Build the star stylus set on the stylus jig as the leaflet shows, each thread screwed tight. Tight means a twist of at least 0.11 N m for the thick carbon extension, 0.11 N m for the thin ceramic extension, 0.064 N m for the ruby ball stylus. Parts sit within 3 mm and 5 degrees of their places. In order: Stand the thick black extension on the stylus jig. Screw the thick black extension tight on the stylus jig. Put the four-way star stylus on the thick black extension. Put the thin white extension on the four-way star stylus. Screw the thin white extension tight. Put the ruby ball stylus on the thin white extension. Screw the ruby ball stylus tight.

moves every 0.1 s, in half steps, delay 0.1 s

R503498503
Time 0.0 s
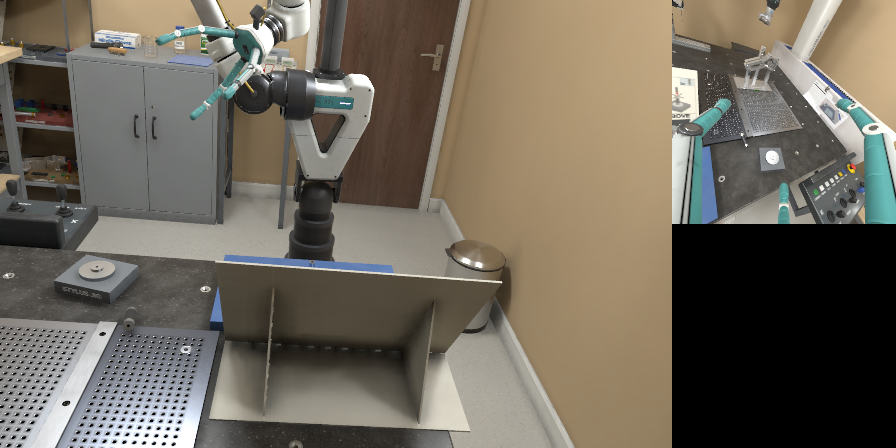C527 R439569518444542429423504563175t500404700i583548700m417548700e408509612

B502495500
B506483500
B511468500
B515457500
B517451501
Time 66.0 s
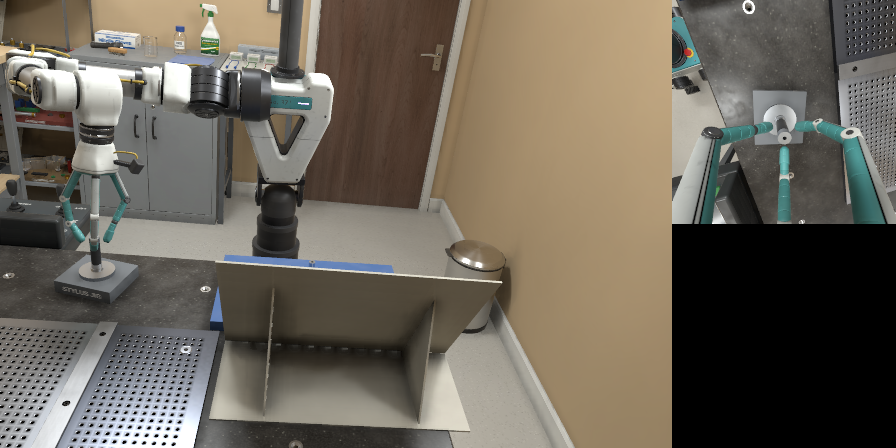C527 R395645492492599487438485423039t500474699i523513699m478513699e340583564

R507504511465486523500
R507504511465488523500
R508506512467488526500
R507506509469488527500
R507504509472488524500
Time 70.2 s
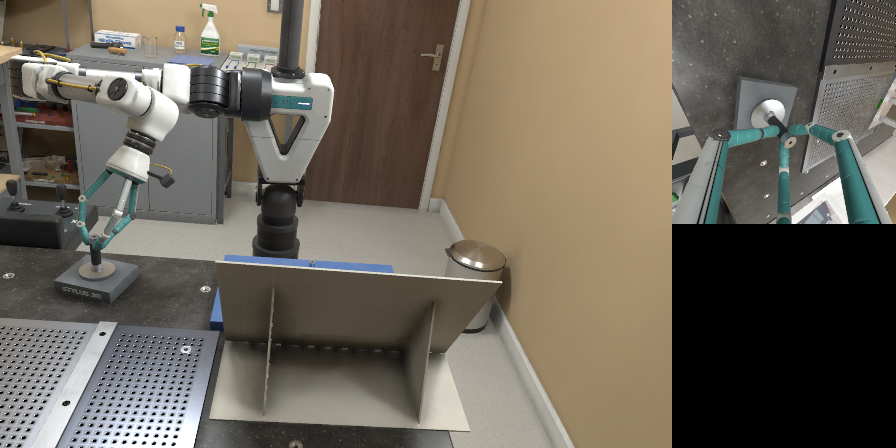C527 R395647492472582451459443429015t500485698i512507699m489507699e338587570

R506494496497534501500e522454446
R506494496497540501500
R507494494497544501500
R507494494499546502500t500530488i460481478m535478479
R507494494499546502500
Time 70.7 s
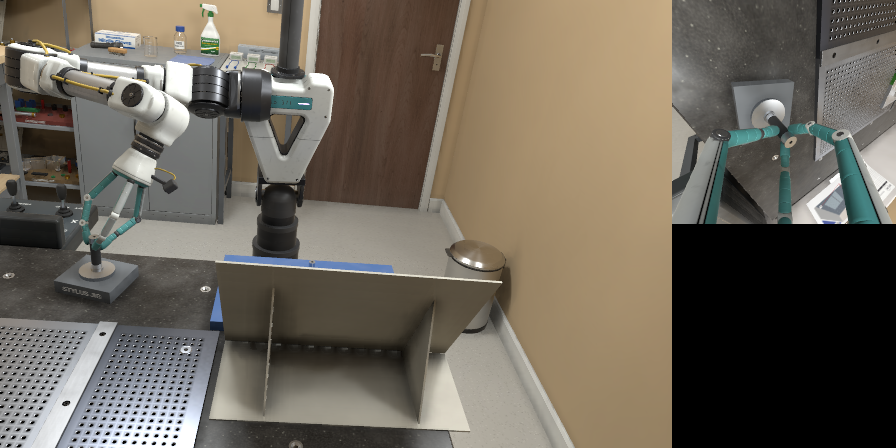C527 R395647492461582459443443440015t500485698i513505699m490508699e342579559

R507494494497546501500
R505494493497546501500
R505494493497546501500i459482478m533476479e539472448
R505494493497546501500
R505494493497546503500i459485480
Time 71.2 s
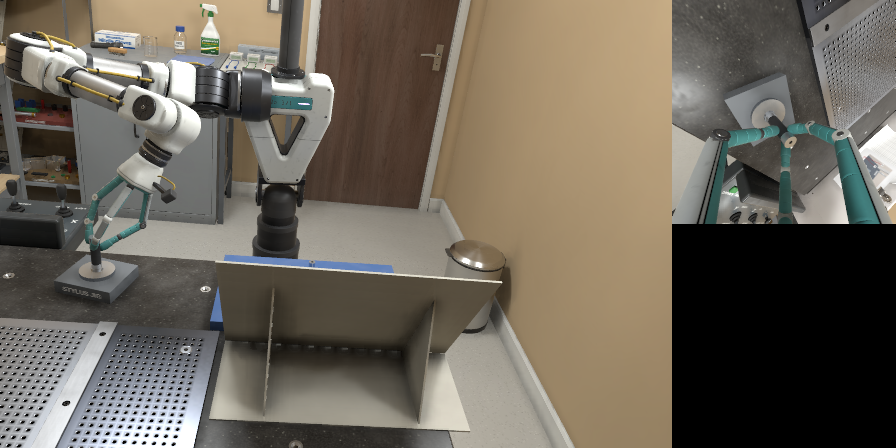C527 R395647492450583473428444460015t500485698i513505698m490508699e350572546

R502494494497546503500
R502494494497546503500
R502494494497538501500t500529489i458486479m534475478
R501494496499526502500
Ri457489479m533474478
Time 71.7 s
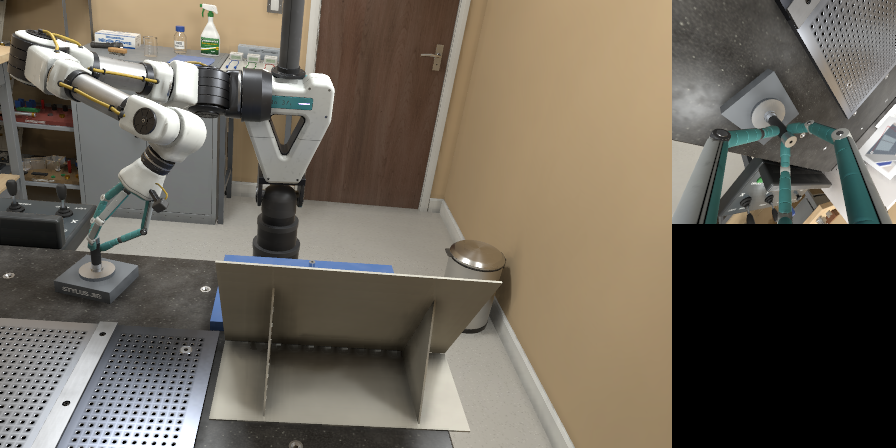C527 R396647492445583488419444482014t500486698i514503698m490508699e357569538

hold
Rt501528489i456491479m533473478
hold
Rt501522493i469488487m526479485
Rt500507498i488498497m509492496
Rt500499500i500500501m499500500
Rt500499500i501501500m499501500
Rt500499500i501502500m499502500
R500498500t500499499i501502499m499502499
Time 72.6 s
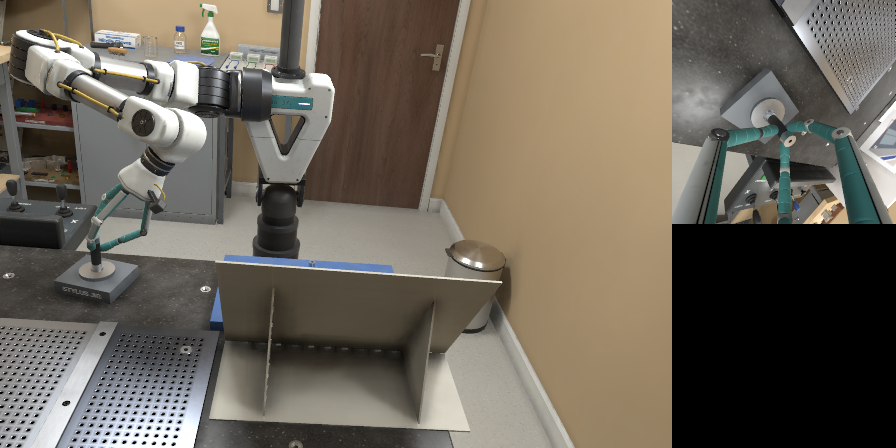C527 R396647492444582490419443485019t500483699i516503699m488509700e358569537

Rt500495500i504505500m494504499
Rt500491501i506507501m491504500
Rt500490501i505507501m492503501
Rt500495501m495501501
Rt500501500
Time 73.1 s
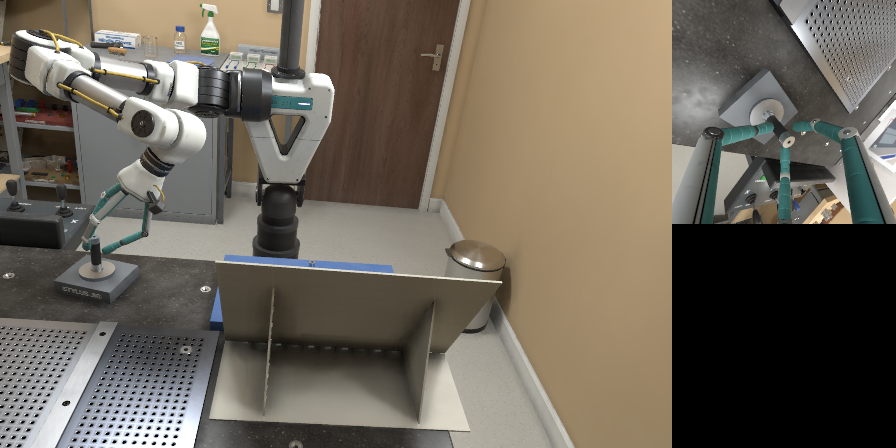C527 R395647492444582491419443486036t500474699i521510699m480513699e358569537

Rt500502500i501501500
hold
Ri500501500
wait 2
R501486503499500497500
R501474503500500496500m499500500
R501450503504496491500
R503432503507492488500
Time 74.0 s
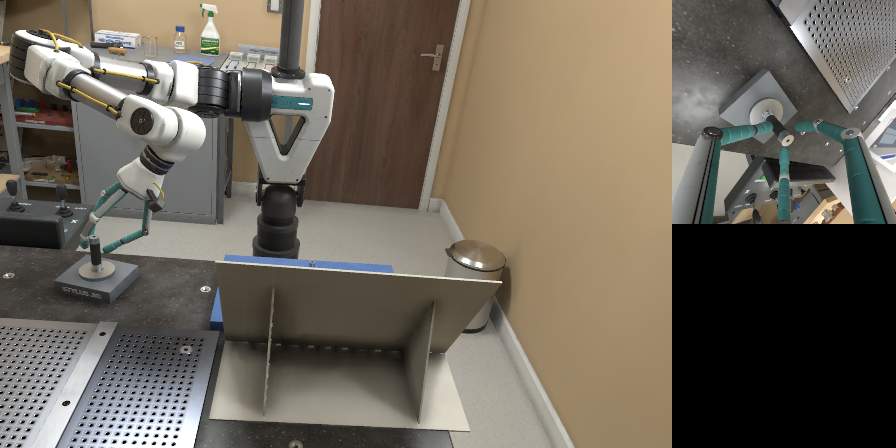C527 R395645492444583490419444486039t500474700i522513699m478513700e358568537

R525428501514482486500
R552438498518472486500e511474498
R588458495522464487500e535468470
R614478494524460488500e553468452
R630492496524460488500e564476439
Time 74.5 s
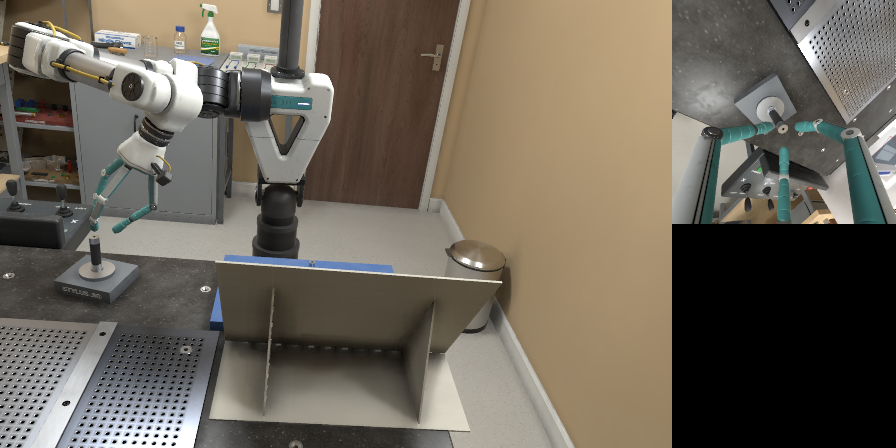C527 R400635491453588491416452473039t500474700i522513699m477513700e358564539

R637500494522458487500e571478437
R639502495520458486500
R641504496518458486500
R641504496518458486500
R641506494516458485500
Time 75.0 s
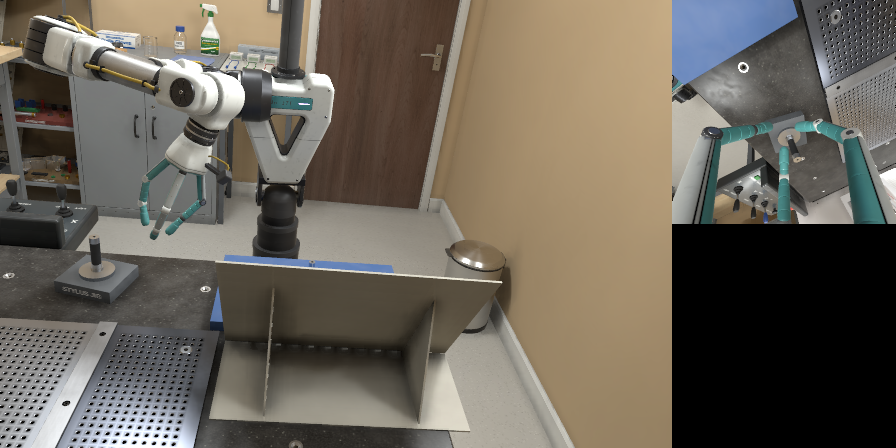C527 R430634490464593494427467440039t500474700i522513699m477513700e374559525

R641504494516458485500e579500449
R641504496515458484500e582502452
R641504496515456484500e585504455
R641506496513456483500e584508459
R640506493513456483500
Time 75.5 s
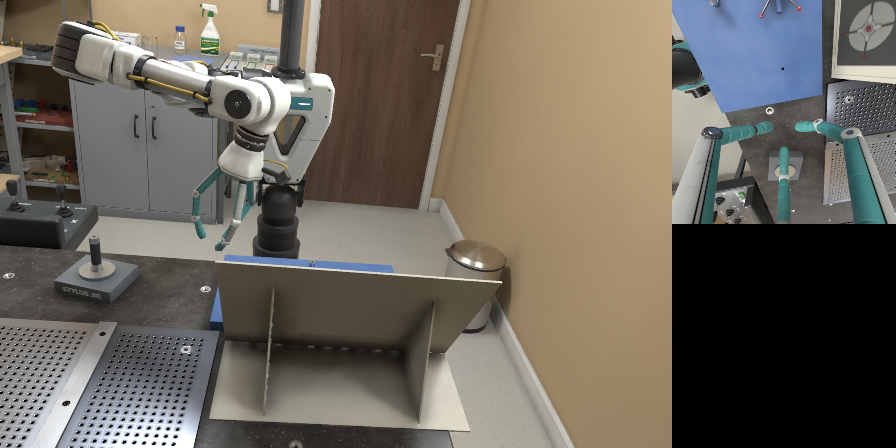C527 R456636488473596495443481420039t500474700i522513699m477513700e392558514

R640506493511456483500
R639506495511456483500
R636510496508456484500
R628516495506454483500
R613528496506454483500
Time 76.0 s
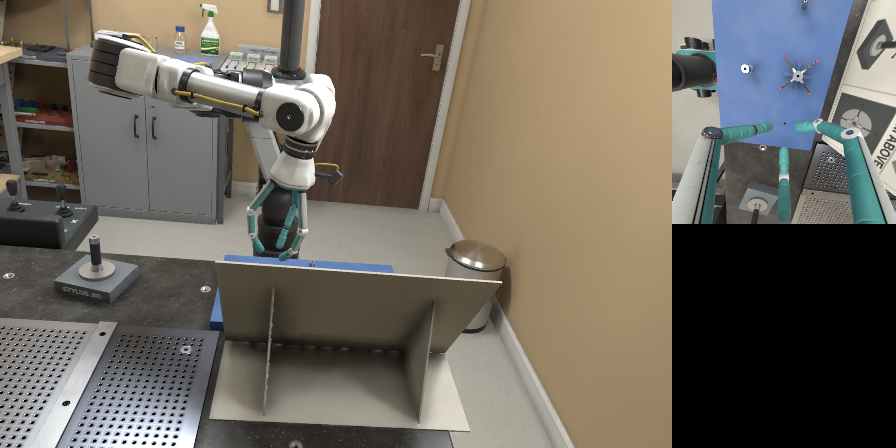C527 R485637487485599498469493405039t500474700i522513699m477513700e411562506

R587544497506456483500e539542483
R562554500505460482500e518544486
R534552500503468486500
R516544502502476490500
R506526502
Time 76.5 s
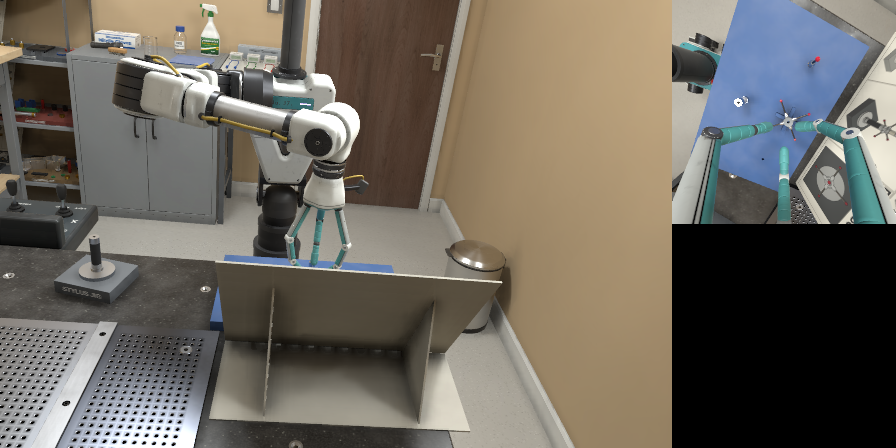C527 R506646486498600500501500400039t500474700i522513699m477513700e420569503

R503512503499494497500
hold
hold
hold
hold
hold
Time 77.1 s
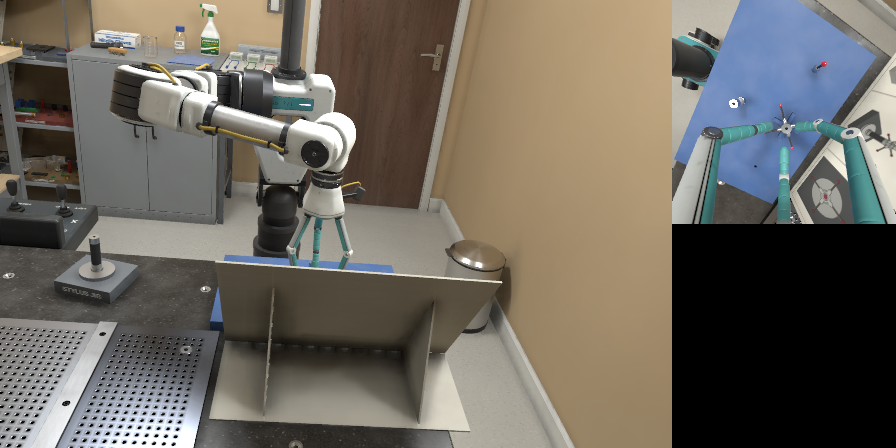C527 R506650486500600500507500400039t500474700i522513699m477513700e419572502

R500498500
hold
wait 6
R501508503
R501518503
R501530503
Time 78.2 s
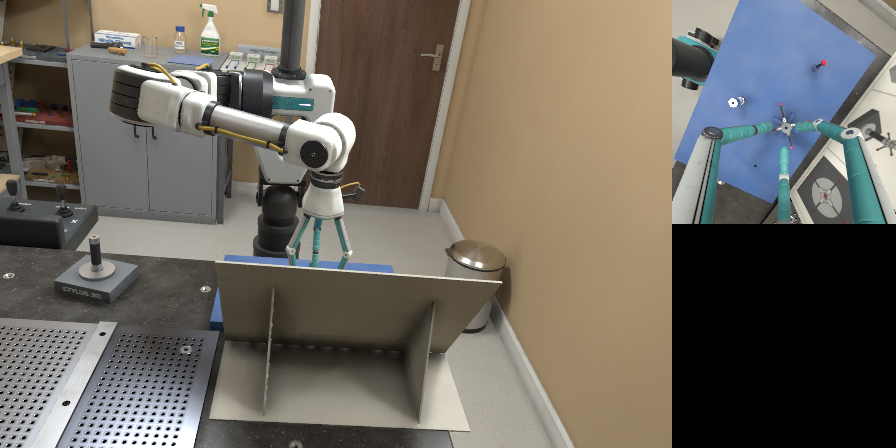C527 R506650486500600500507500400039t500474700i522513699m477513700e419572502

R501534503
R501532503
R501528503
R501524503
R501522503
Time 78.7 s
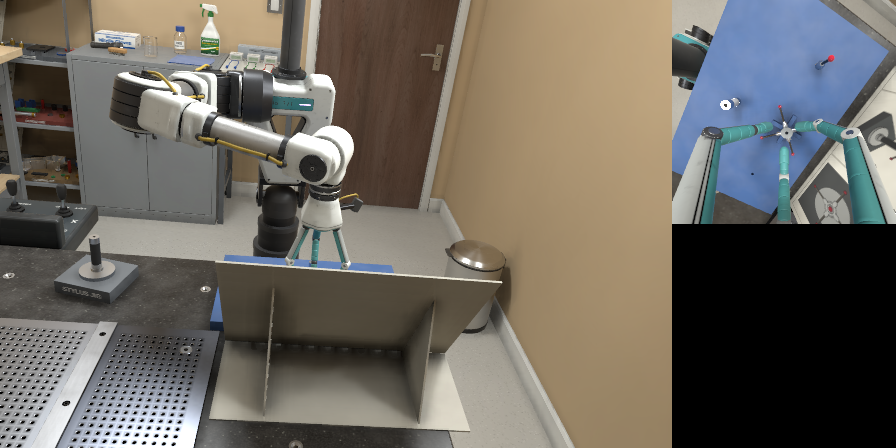C527 R506656486500600500507500400039t500474700i522513699m477513700e419575502

R501520503
R501518503
R501512503
hold
hold
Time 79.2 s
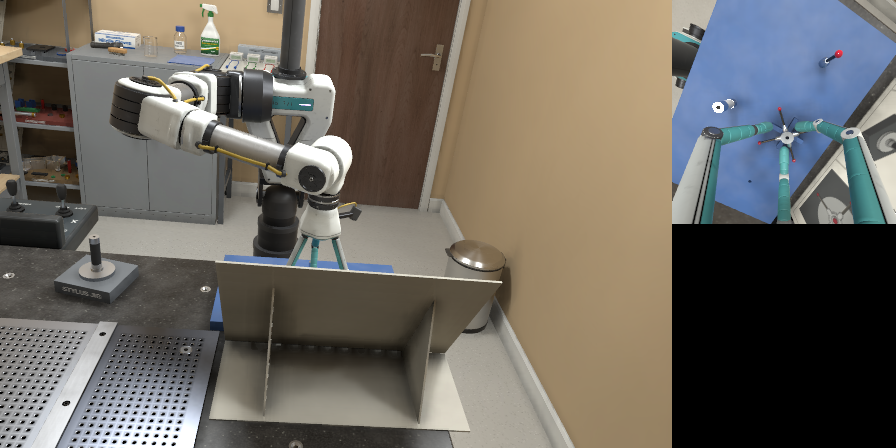C527 R506661486500600500507500400039t500474700i522513699m477513700e419577501

Rt500503500i498499500m503498500
Rt500508500i493496500m508495500
Rt500512500i490494500m511494500
Rt500503500i490494500m499499499
Rt500504499i499500500m504495498
Rt500507497i497499498m509492496
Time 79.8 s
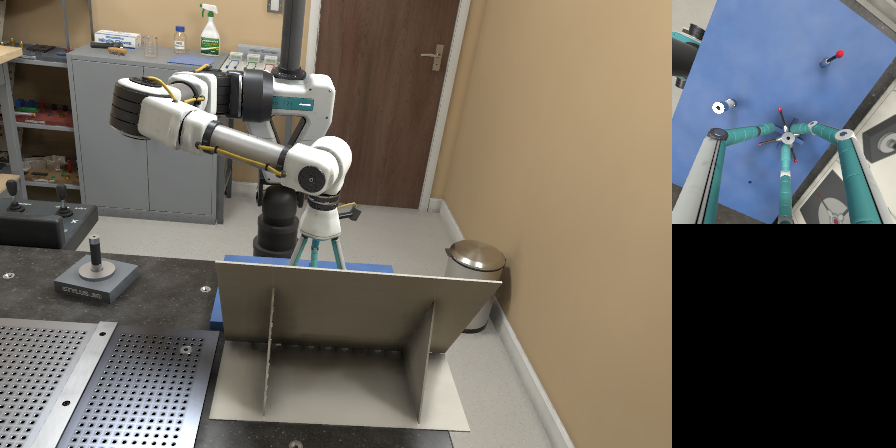C527 R506661486500600500507500400028t500478701i514508699m482514701e419578501

Rt500512496i493497496m514489495
Rt500513496i491495496m515489495
hold
hold
Rm512488495
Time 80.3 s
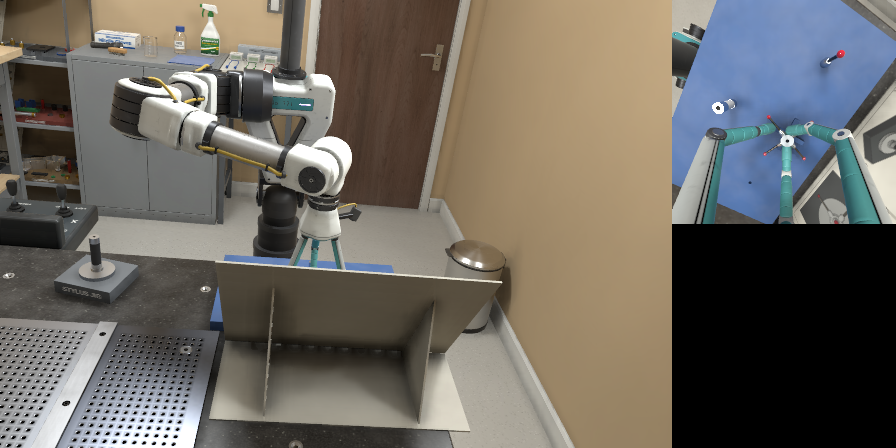C527 R506661486500600500507500400023t500479700i511503696m485514700e419578501

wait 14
Rt500510497i496501499m510489496
Rt500504498i502505501m503493498
Rt500498500i509509503m495497500
Rt500495500i511510503m492499500
Ri510508502m491500500
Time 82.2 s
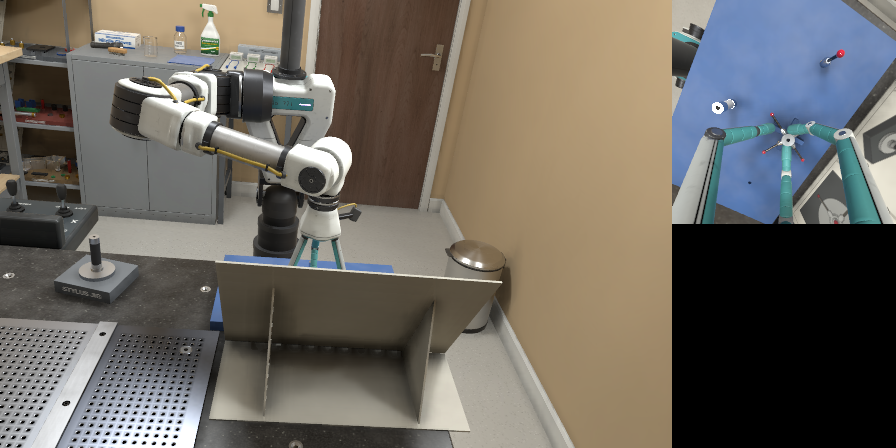C527 R506661486500600500507500400026t500477699i515507698m484513699e419578501

Ri509506501m494501500
Rm498500500
Rm501500500
Ri499499500
R501494503i497498500
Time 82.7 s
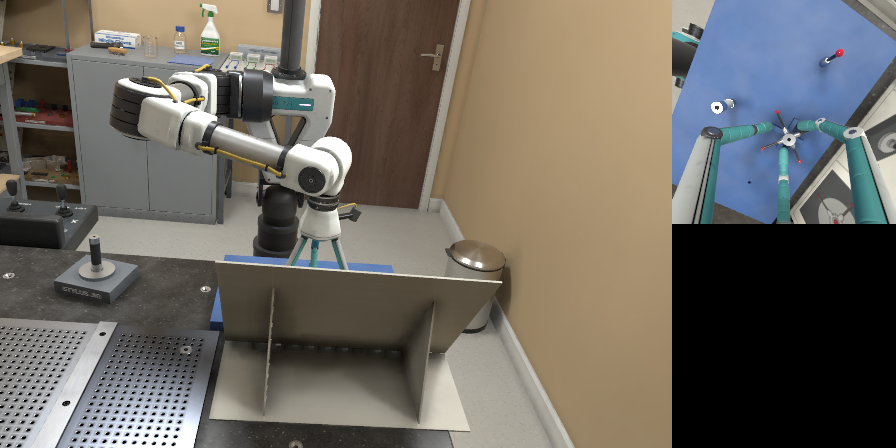C527 R506661486500600500507500400043t500473699i526515699m476513699e419578501

hold
hold
hold
hold
R502496501500492500500
R501496498500484500500
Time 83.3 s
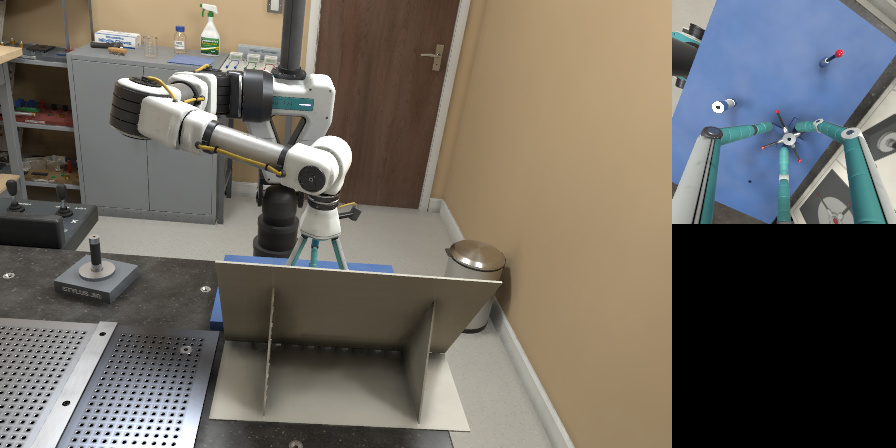C527 R506661486500600500507500400040t500473699i523513699m477513699e419577501

R499496497500478500500
R497496497500476500500
R499498497500482500500
R500498500
hold
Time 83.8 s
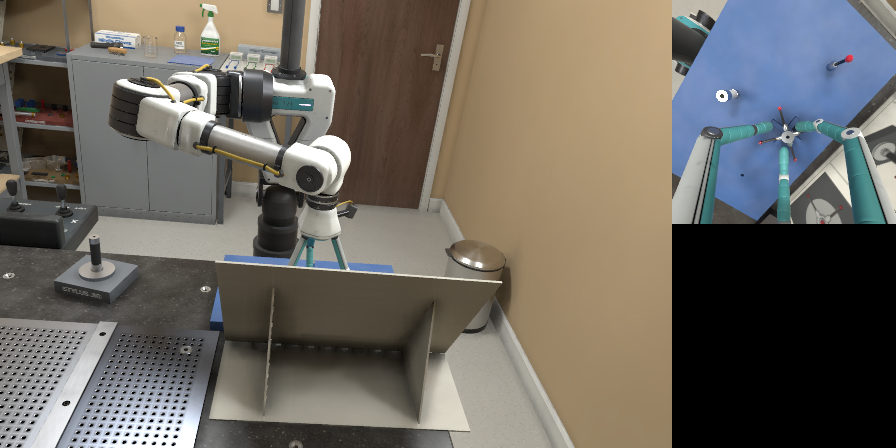C527 R505660485500600500520500402040t500473699i523513699m477513699e419578501

hold
hold
Rt500505500i495497500m505497500
Rt500511500i491494500m509495500
Rt500512500i490494500m510494500
Rt500501500i498499500m502499500
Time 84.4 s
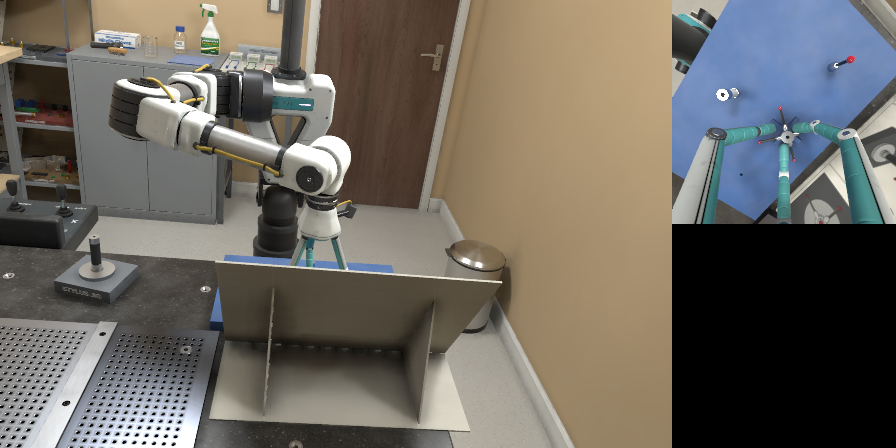C527 R505661485500600500521500402025t500481699i517509700m483510699e418578501

Rt500504499i493496498m507496498
Rt500508497i488494495m512494495
Rt500511497i486492495m514492495
hold
Ri487495496
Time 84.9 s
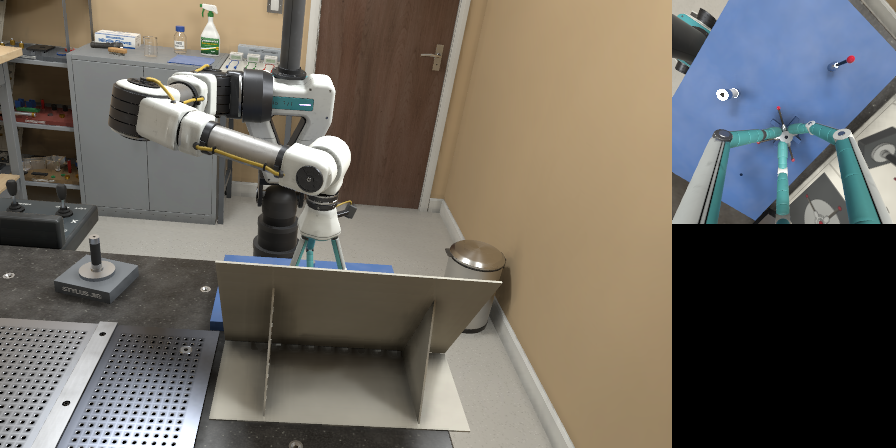C527 R505661485500600500521500402014t500490697i514505699m486505698e418578501

Rm513496496
hold
hold
R501486503
R501474503i486496495
R501450503500506500500
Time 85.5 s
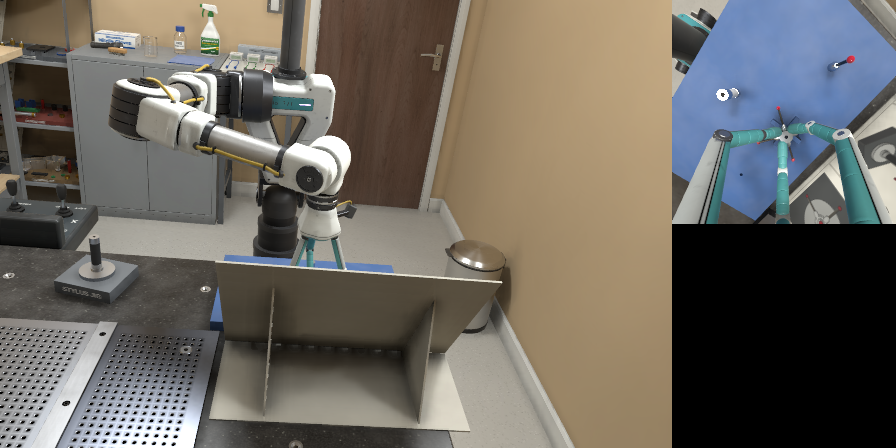C527 R505661485500600500521500402014t500490697i514505699m486505698e418578501

R501430503500510500500e497462507
R502408501500518500500
R499394504500524500500m514496495
R479388505499532502500
R453392506499540502500
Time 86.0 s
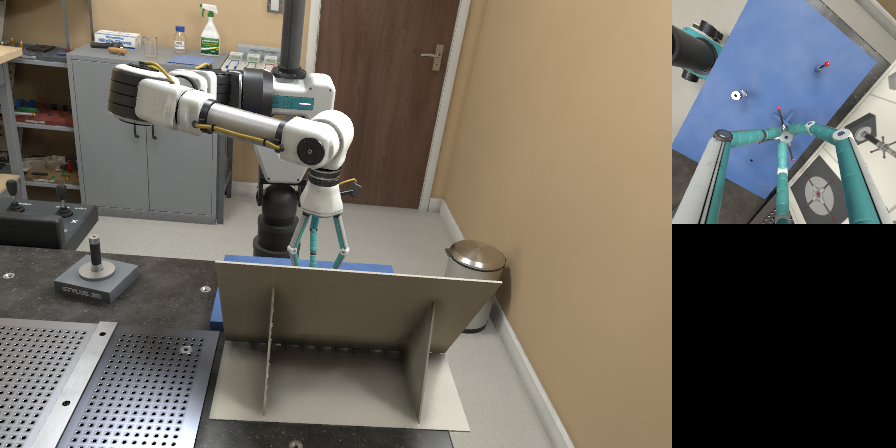C527 R505649485500600500515500401013t500490697i514505699m486505699e418570503

R417414509500542500500
R389440511500542500500t500503499
R369468512500540500500e378490539
R360484513502538501500e371498547
R358492514502536501500m514497496
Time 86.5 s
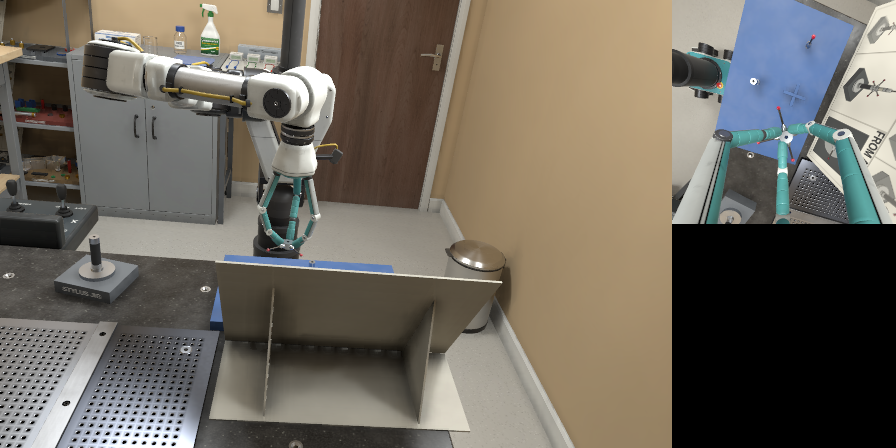C527 R491631486500600500488500401014t500490697i514505699m486505698e402563508

R358496514501534503500
R358496513499534502500i486497495
R358498513499534502500m514496495
R356498514502536501500e387524579
R356498514502536501500e390524587
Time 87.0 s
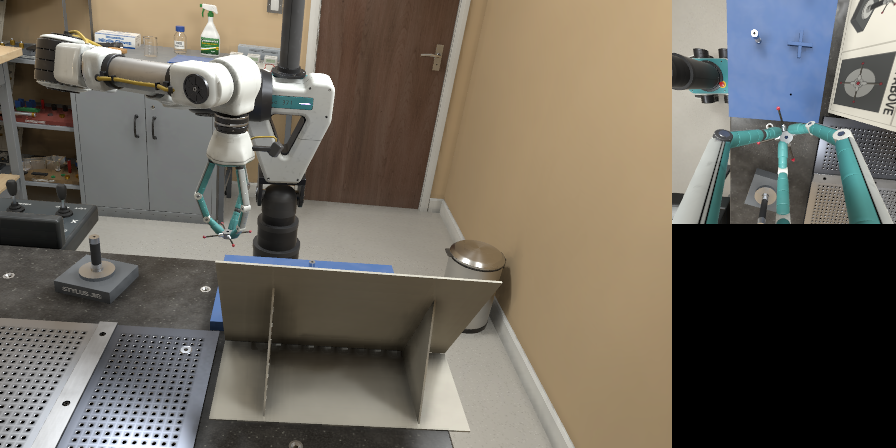C527 R462630487500600499464500407014t500490697i514505699m486506699e377566520

R356498514502536501500
R358498514499534502500
R358498513499534502500
R358498513501534503500
R358498513501536503500
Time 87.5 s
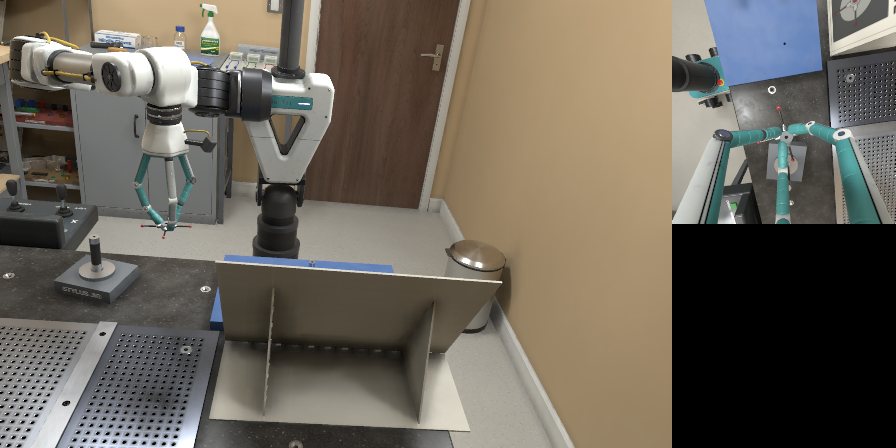C527 R432630490501600500442500419014t500490697i514506698m486506699e356572538

R362498514501536503500
R375502513499532502500
R393506511499530502500
R424512508499524502500
R453514506499518502500m515497495
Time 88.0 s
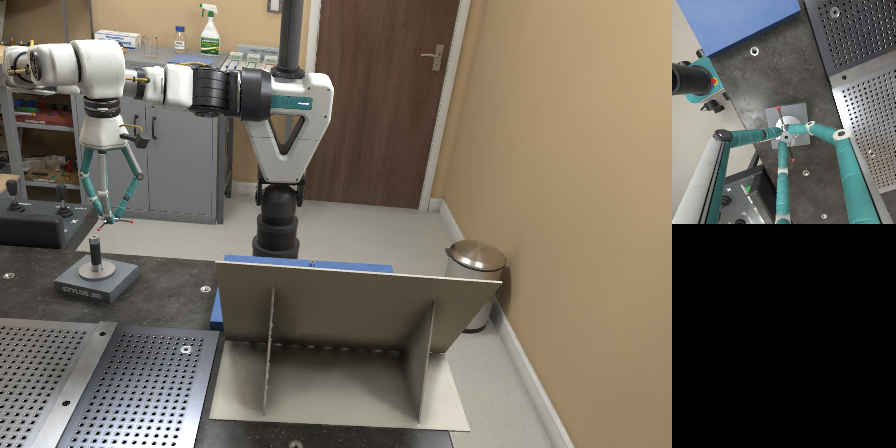C527 R402631492500600500423500437014t500490697i514506698m486506699e344580555

R479510505
R494504504499506502500
hold
R501498503
hold
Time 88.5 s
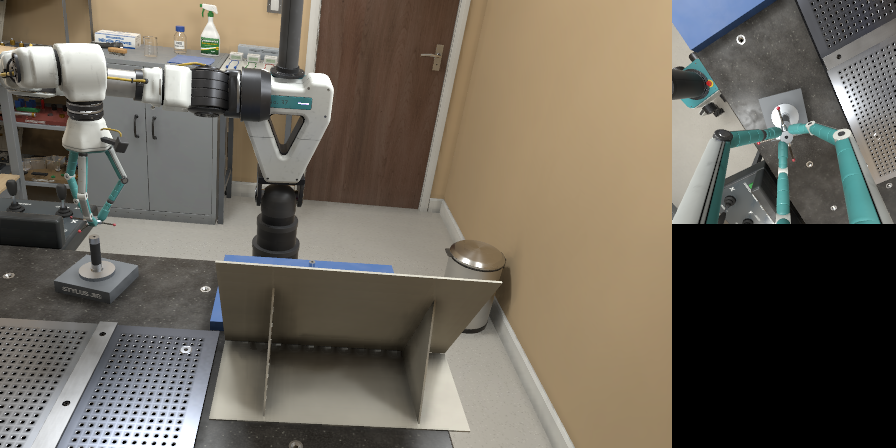C527 R396633492500600499418500443014t500490697i514506698m487506699e342582559

hold
Ri485497495
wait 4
R503496503
hold
hold
R503504503
R504514501i485498495m515496495
